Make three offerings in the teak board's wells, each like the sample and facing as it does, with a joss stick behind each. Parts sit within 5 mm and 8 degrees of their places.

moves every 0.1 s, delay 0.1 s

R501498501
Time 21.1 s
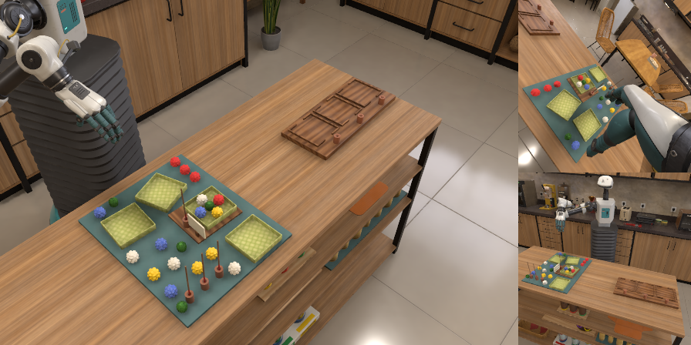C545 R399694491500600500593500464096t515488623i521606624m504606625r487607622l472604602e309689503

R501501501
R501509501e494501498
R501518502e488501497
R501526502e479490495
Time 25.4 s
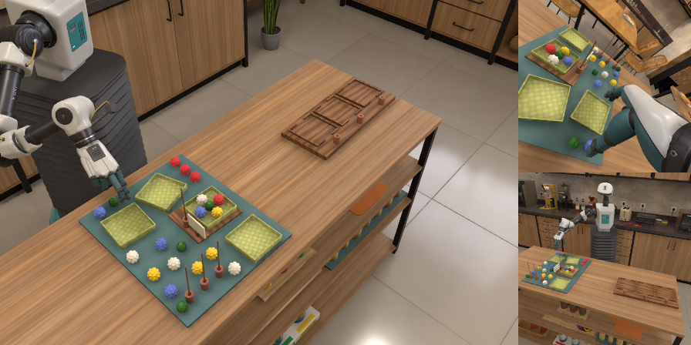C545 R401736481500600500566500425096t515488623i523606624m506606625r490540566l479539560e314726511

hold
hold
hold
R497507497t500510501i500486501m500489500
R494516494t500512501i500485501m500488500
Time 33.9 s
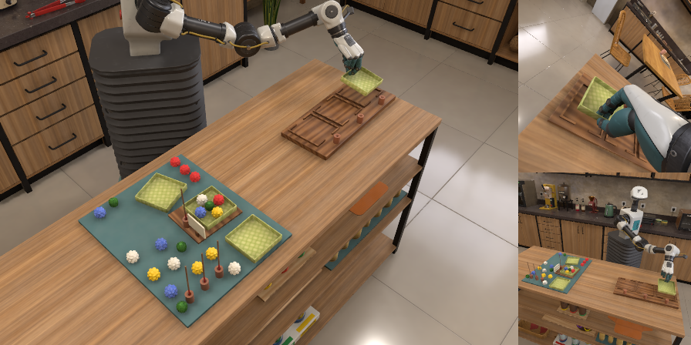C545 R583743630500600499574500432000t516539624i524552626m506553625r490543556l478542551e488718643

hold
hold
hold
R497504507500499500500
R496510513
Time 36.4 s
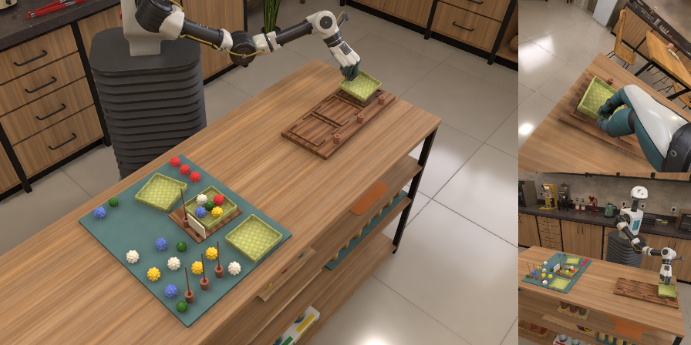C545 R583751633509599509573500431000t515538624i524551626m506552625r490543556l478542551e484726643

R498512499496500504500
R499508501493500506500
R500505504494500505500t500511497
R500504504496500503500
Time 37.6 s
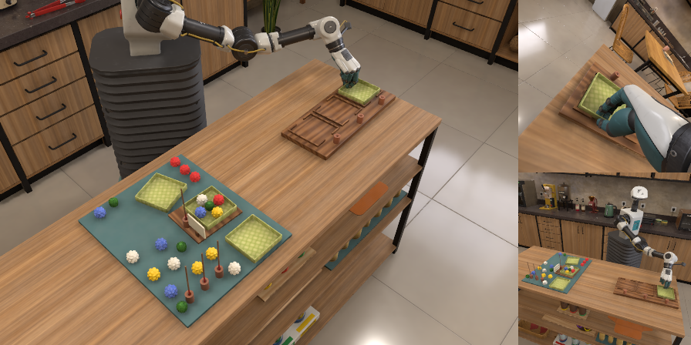C545 R583759633500600500573500431001t515537625i524552626m506553625r490543556l478542551e485723644

Rt500489500i500514500m500511500r500500503l500498504
R499494500t500494500i499511500m500509500r500499504l500499503
R498488501i499506499r500498507l501498505
R499479503500498500500r500499504
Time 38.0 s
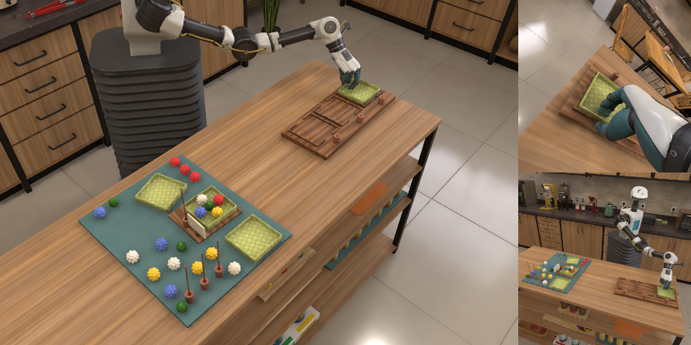C545 R583759633500600500573500431020t515529625i524564626m506563625r490542559l478540553e485723644

R500473507500495500500r500500503l500500502
R501476514500490500500r500500502l500500502
R502483521500485500500r500500502
R503490526500482500500r500500502l501499502
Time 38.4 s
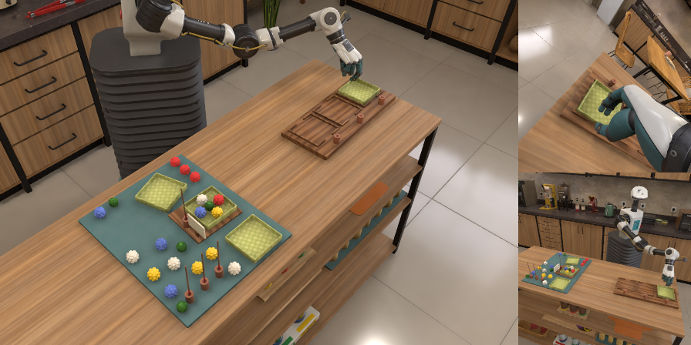C545 R584750636500600500578500437020t515529625i523564625m506565625r490541563l478540557e486720645

R503492528500480499500l500500502
R503495528500480499500r500499501
R503496527500480500500l500500501
R503498527500480500500
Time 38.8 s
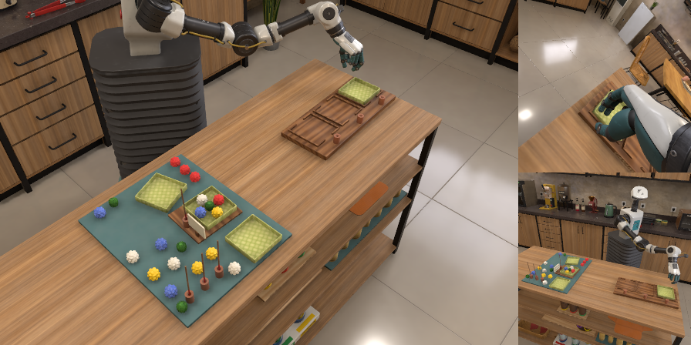C545 R585747646500600500592500460020t515529625i523564625m506565625r490541565l478539559e486720649

R503499527500481500500
R503500526500481500500
R503499524500483500500
R502500520501486499500
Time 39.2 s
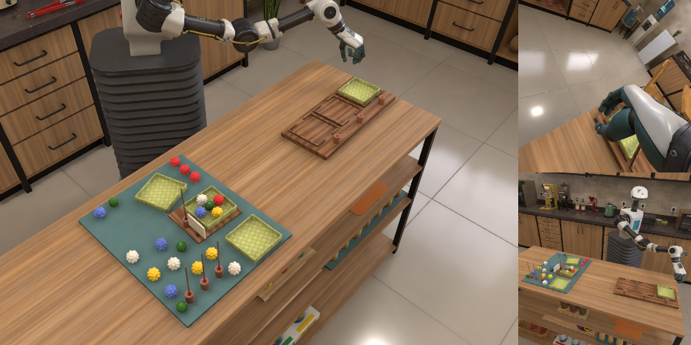C545 R587747657500600500599500487020t515529625i523564625m506565625r490540566l478539560e486718651

R501500515501490499500
R500500508500494500500
hold
hold
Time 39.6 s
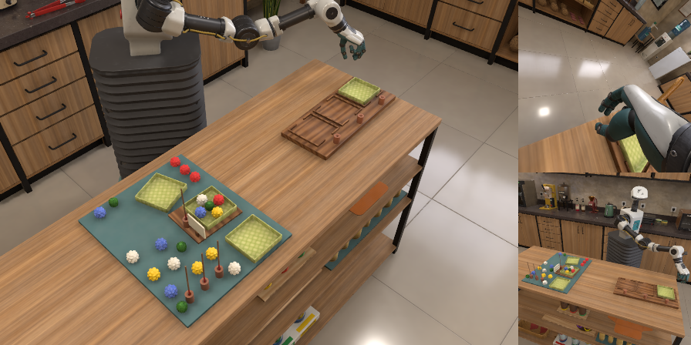C545 R588748663500600500600500503020t515529625i523564625m506565625r490540566l478539560e487716652

hold
hold
B499496495
B496490486
B493483474
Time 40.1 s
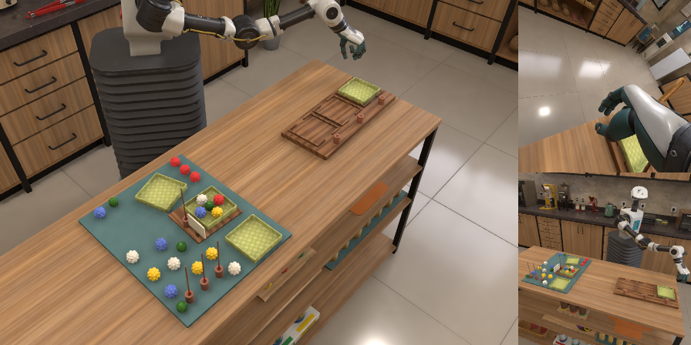C545 R588748663500600500600500503020t515529625i523564625m506565625r490540566l478539560e487715651

B490476464
B487469455
R498498498 B485463446
B482459439
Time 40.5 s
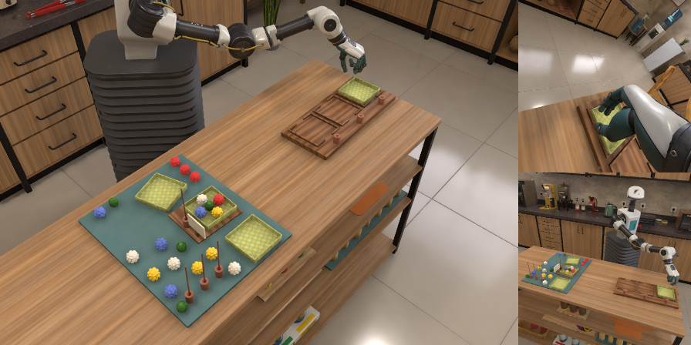C545 R584748635500600500600500493020t515529625i523564625m506565625r490540566l478539560e482716633

B480455432
B478453428
B478451425
B477449423
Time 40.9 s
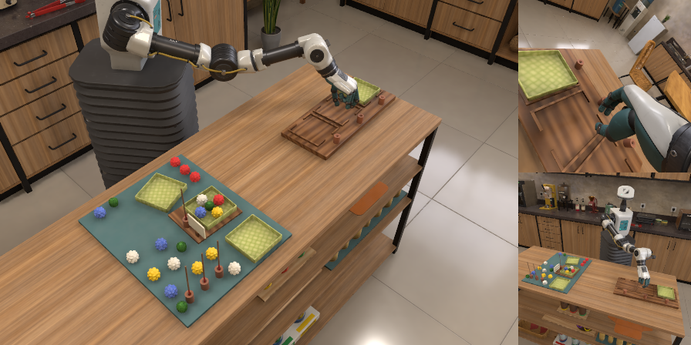C545 R569748580500600500597500474020t515529625i523564625m506565625r490540566l478539560e468716599

B477448422
B477450424
B478453428
B479455431
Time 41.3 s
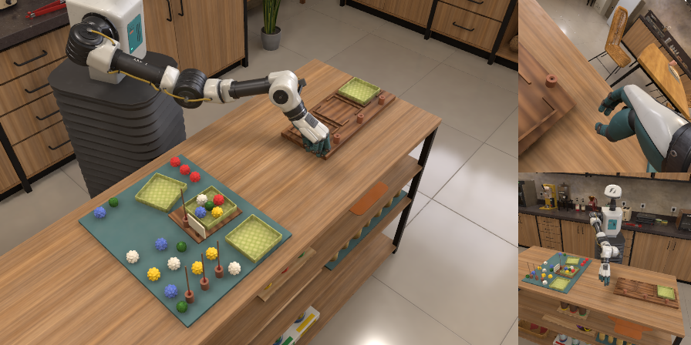C545 R538748523500600500589500453020t515529625i523564625m506565625r490540566l478539560e444716563

B482460439
B485464446
B488470455
B490476464
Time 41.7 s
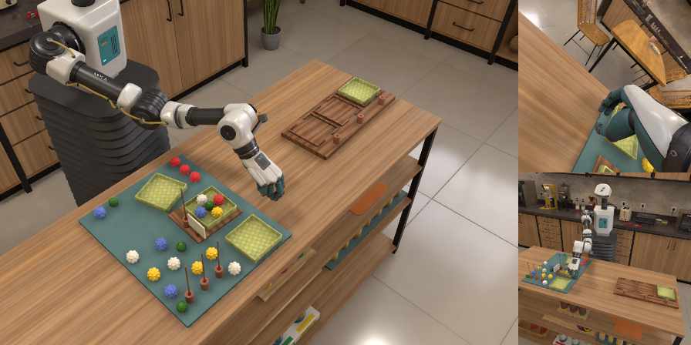C545 R503748482500600500579500438020t515529625i523564625m506565625r490540566l478539560e418715539

B493483474
B496490485
hold
hold
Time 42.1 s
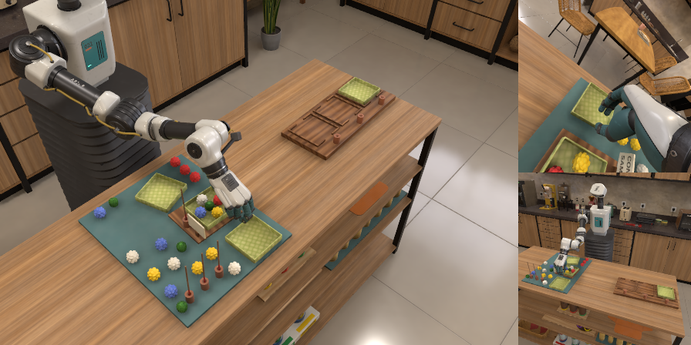C545 R486748466500600500573500432020t515529625i523564625m506565625r490540566l478539560e405715529

hold
hold
hold
hold
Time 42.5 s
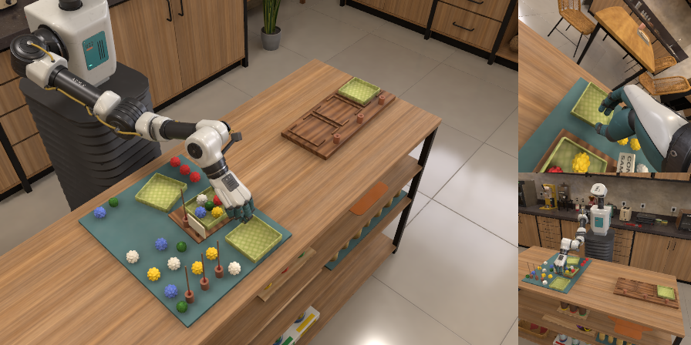C545 R486748466500600500573500432020t515529625i523564625m506565625r490540566l478539560e405715529

hold
hold
R501507503
R501514504500499500500
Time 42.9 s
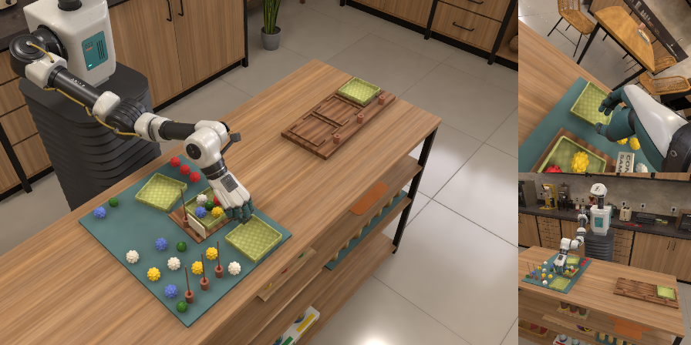C545 R486748466500600500573500432020t515529625i523564625m506565625r490540566l478539560e405715529

R501515504
R501508502
R500502502
hold
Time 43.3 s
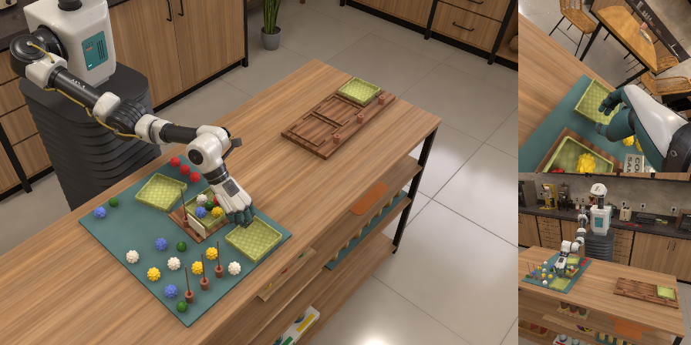C545 R487753466500600500574500432020t515529625i523564625m506565625r490540566l478539560e405717530

hold
hold
R498510501t500506500i500497500m500495500
R498520501
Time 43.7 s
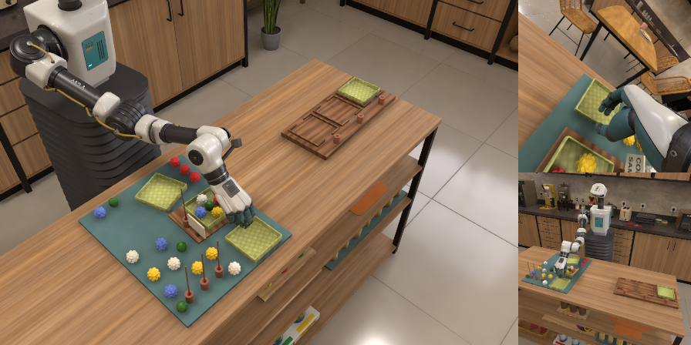C545 R486754467500600500574500432020t515529625i523564625m506564625r490540566l478539560e405717530

R498521501500501500500t500505500i500496500m500495500
R499510501t500505500i500496500m500495500
R499503502t500505500i500496500m500495500
Rt500505500i500496500m500495500
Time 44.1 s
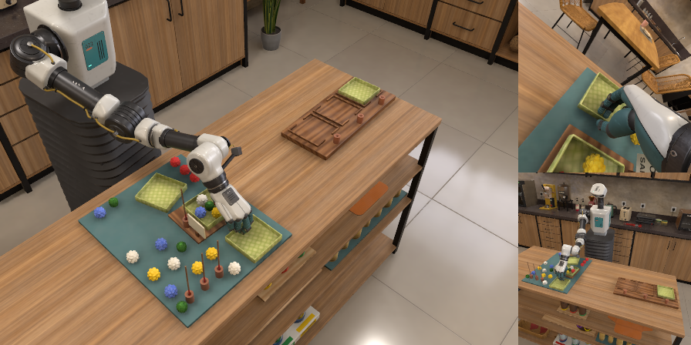C545 R486761466500600500573500432007t515536625i523559625m507557625r490540566l478539560e404719530

Rt500505500i500496500m500495500
Ri500496500m500497500
Rt500500499i500496500m500500499
Ri500495500
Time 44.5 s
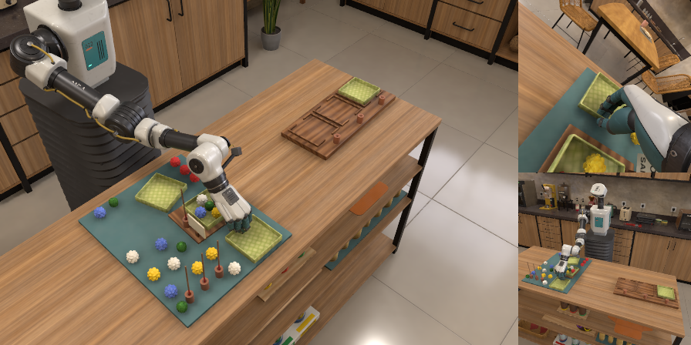C545 R486761466500600500573500432001t515539625i524555625m507554626r490540566l478539560e404719530

Rt500506498i500499499m499496498
R499493502t501512497i499498499m499494499r500501498l500501498
R499487502t501516495i499498498m499493498r500500497l501500497
R499481501i499495498r500500497l501501497
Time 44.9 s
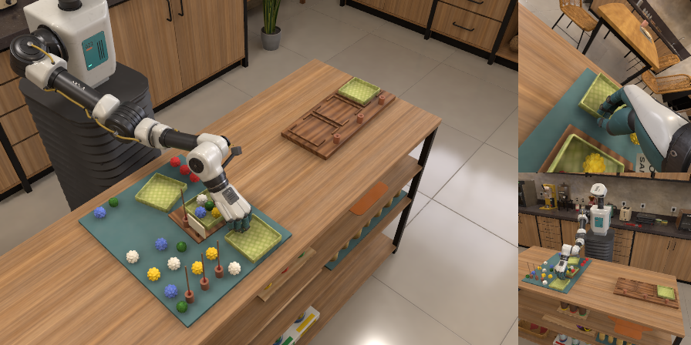C545 R486760467500600500573500432000t515540625i524555626m506554626r490540565l478539559e404719530

R500475501t501513496r500500497l501501497
R500471501t501512496m500493496r500500497
R500468502r500500497l500500498
R499470502
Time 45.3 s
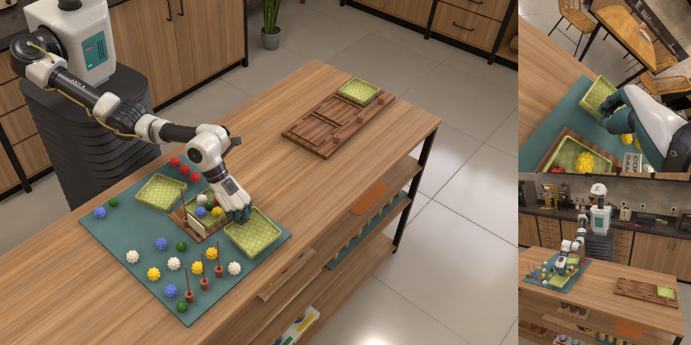C545 R486750466500600500573500432000t516541625i524555625m506553626r490540561l479540555e405717530

R499475501r500501497l500500498
R499485501
R499494501l500501498
Ri498493498r499501498l500501498
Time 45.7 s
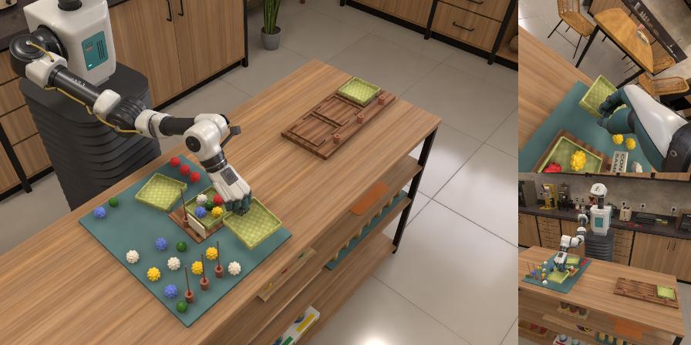C545 R486743467500600500573500432000t516541625i524555625m507553626r490541558l479540553e406714529

hold
hold
Ri499494497r500502499 B500504501
B499511502
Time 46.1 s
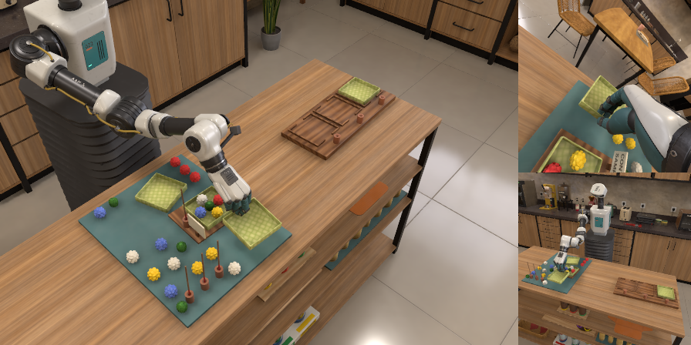C545 R486743467500600500573500432000t516541625i523555626m507553625r490542556l478541551e406714529

B498519503
B498527504
B497534505
B496541506
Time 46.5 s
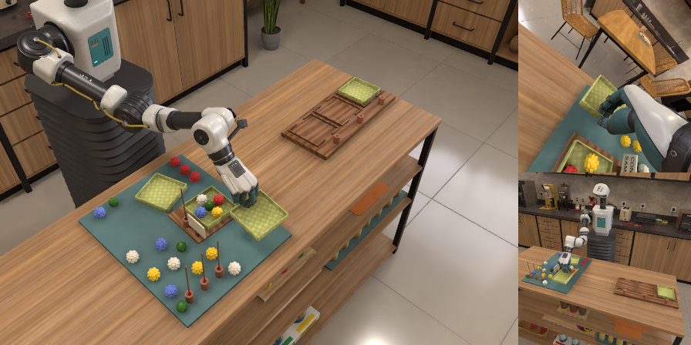C545 R492743475500600500574500433000t516541625i524555625m507553625r490543556l478541551e410714536

B496547508
B495553509
B495558510
B494561510
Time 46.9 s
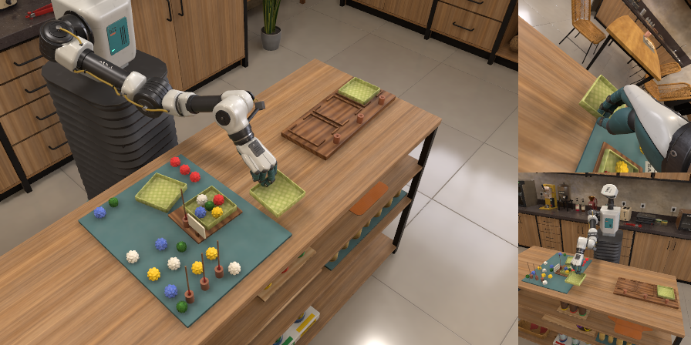C545 R505743496500600500575500434000t516541625i524555625m507553625r490543556l478541551e422714554

B494565510
R499498501 B494568511
B494570511
B493570512
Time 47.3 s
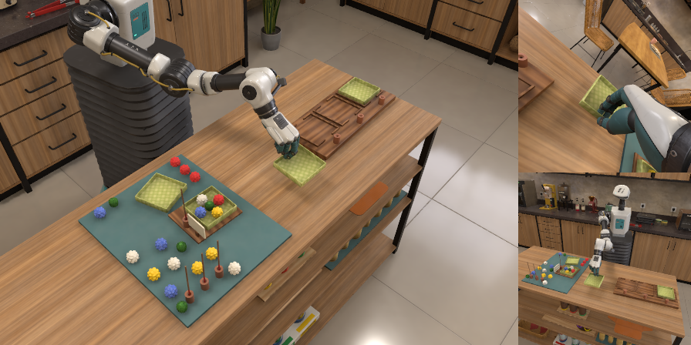C545 R522743525500600500577500437000t516541625i524555625m507553625r490543556l478541551e437714579

B493571511
Rt500511496m499492496l500501500 B493569511
B494569511
B494565511
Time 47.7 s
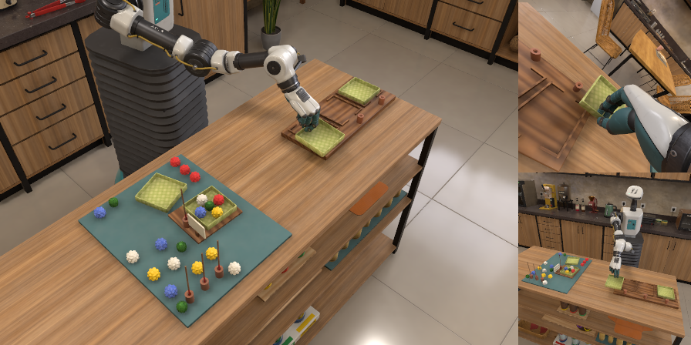C545 R540743556500600500579500439000t516541625i524555625m506553625r490543556l478542551e452714607

B494562510
B494557509
B495552509
B496545508
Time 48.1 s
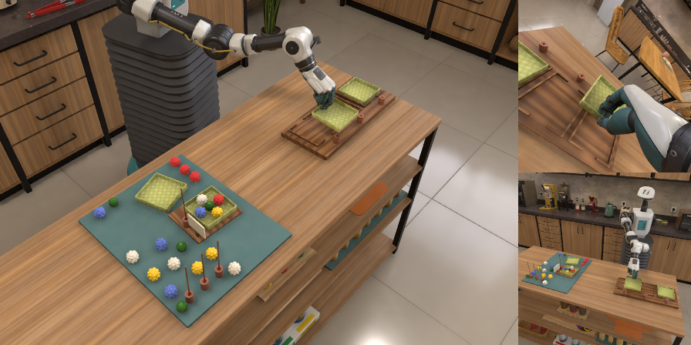C545 R554743583500600500581500441000t515540625i524555625m506553625r490543556l478542551e466714633

B497540507
B497533505
B498526504
B499518503
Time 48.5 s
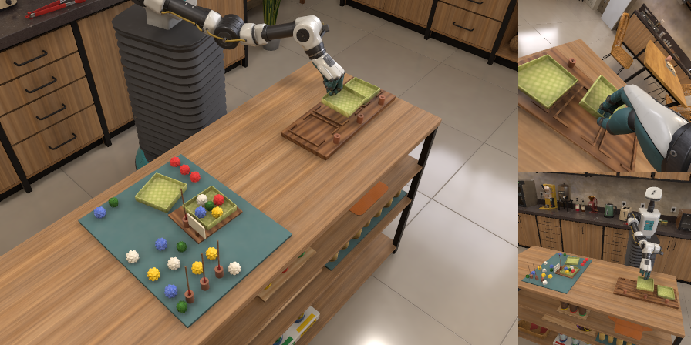C545 R563743601500600500582500443000t515540625i524555625m506553625r490543556l478542551e474714649

B499510501
hold
hold
hold
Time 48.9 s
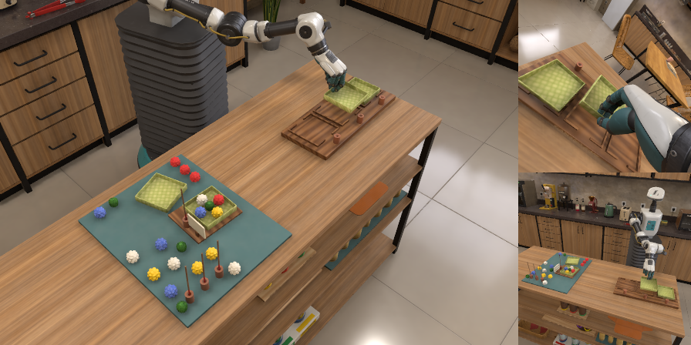C545 R565743605500600500582500443000t515540625i524555625m506553625r490543556l478542551e476714655

hold
hold
hold
hold
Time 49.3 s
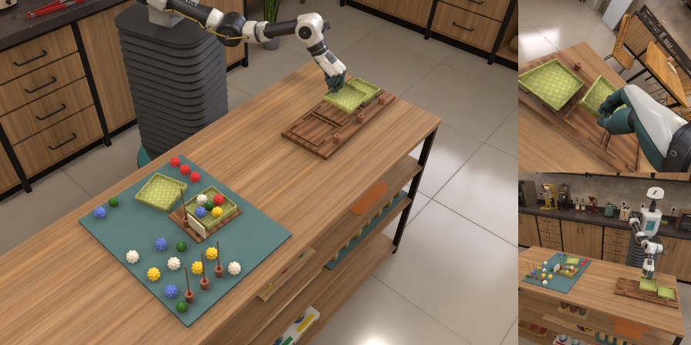C545 R564743604500600500582500443000t515540625i524555625m506553625r490543556l478542551e476714654

hold
R495499504500503500500
R490501506500506500500
R488506508500508500500
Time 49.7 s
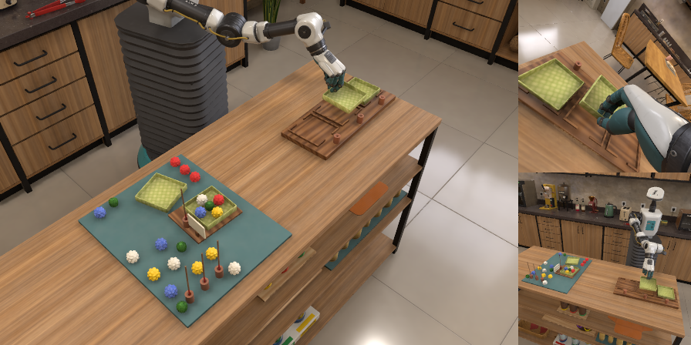C545 R563743605500600500581500441000t515540625i524555625m506553625r490543556l478542551e476715655

R489510507499507500500
R493513505499504500500
R496513503500502500500
R499509501
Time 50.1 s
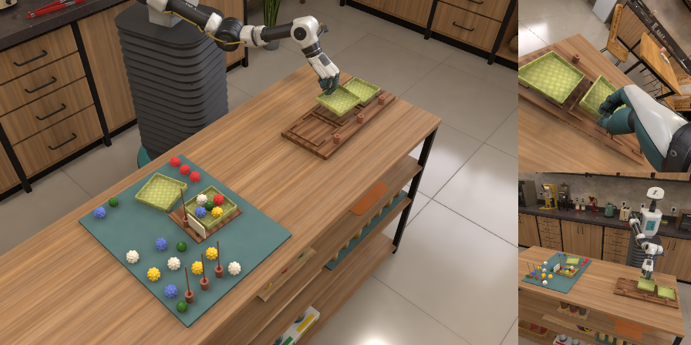C545 R560748607500600500576500435000t515540625i524555625m506553625r490543556l478542551e474721659

R500506501
hold
hold
R499498501
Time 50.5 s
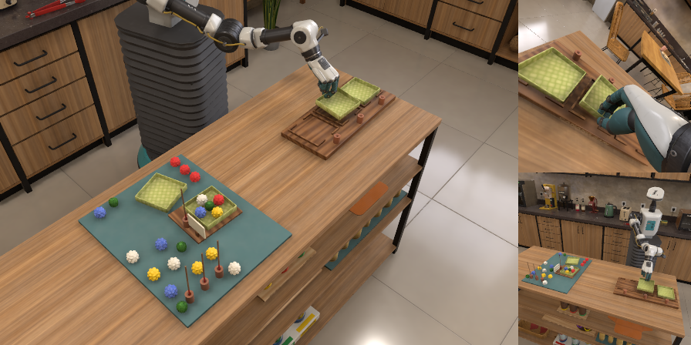C545 R560750607500600500575500434000t515540625i524555625m506553625r490543556l478542551e473723659

hold
R499498501501499500500
R498499501505495496500
R497500500509492493500
R497505500507493494500
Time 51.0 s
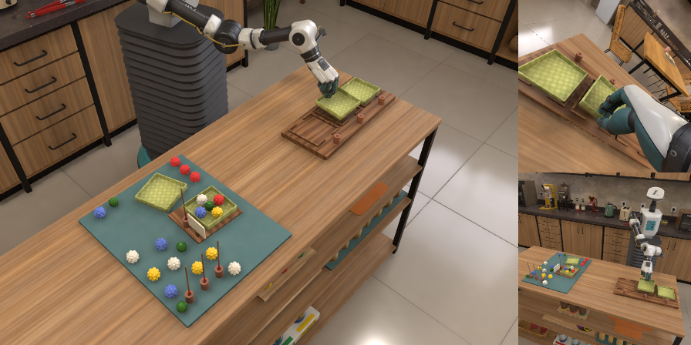C545 R559751607504600505578500438000t515540625i524555625m506553625r490543556l478542551e472723658

R499508499
R500510499
R499509498499500501500
R499508500496500503500
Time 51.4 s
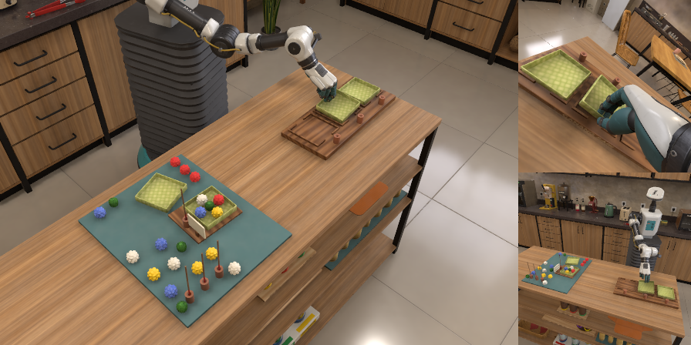C545 R559755606507599509581500441000t515540625i524555625m506553625r490543556l478542551e470726655

R499507502493501505500
R500506504493501505500
R500505504494500504500
R500502503
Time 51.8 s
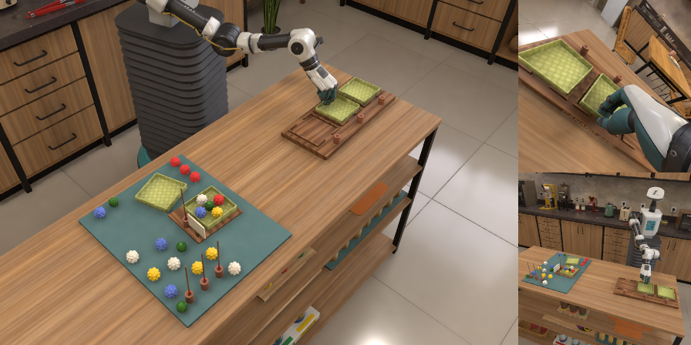C545 R559758606501600501581500441000t516540625i524555625m506553625r490543556l478542551e471726657

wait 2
R500499502t499508497i499495498m500494497
Rt500503499i500498499m500498499
R499499502t500499500i500501500m500501500
Rt500497500i500504500m500504500
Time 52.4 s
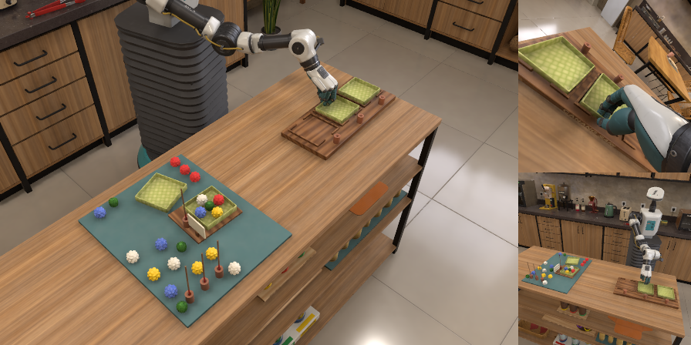C545 R559759606500600500581500441000t515539625i524555625m507553625r490543556l478542551e471726658

Rt500495500i500505500m500505500
R500498501t500490499i500511500m500511500r500498504l501498503
R500494501i500508500m500509500l500499503
R499489500t500495499m500505500r500498507l500499504
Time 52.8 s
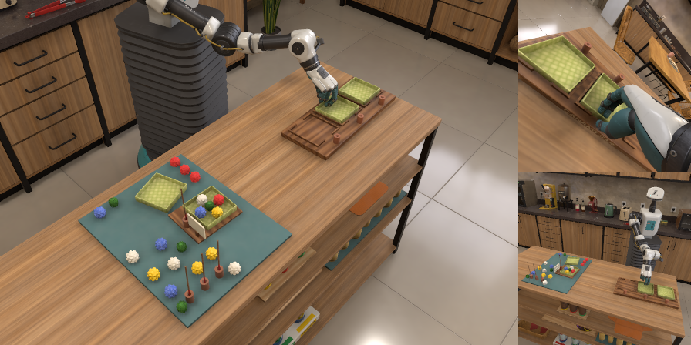C545 R559759607500600500581500441015t515532624i524563625m506562625r490542558l478541553e471726658

R497479499500501500500t500499500i500499500r500499504l500499502
R492473496500503500500r500500504l501498504
R479475486500507500500r500500502
R465483476500510500500r500500502l501499503
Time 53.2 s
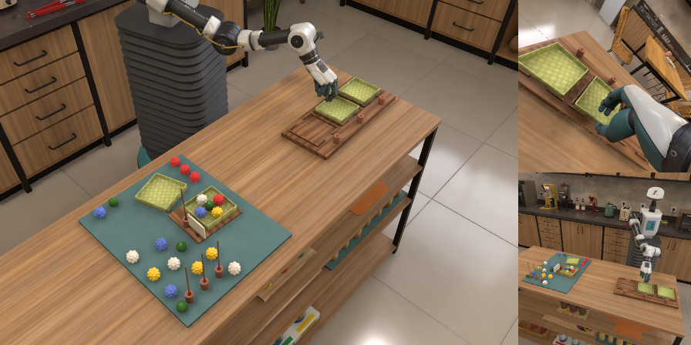C545 R557751605500600500579500439020t515529624i524564625m506564625r490541564l478539557e471725658

R457489470500513500500r500500502
R455491468500514500500
R454492467500515500500r500499501
R453493467500515501500
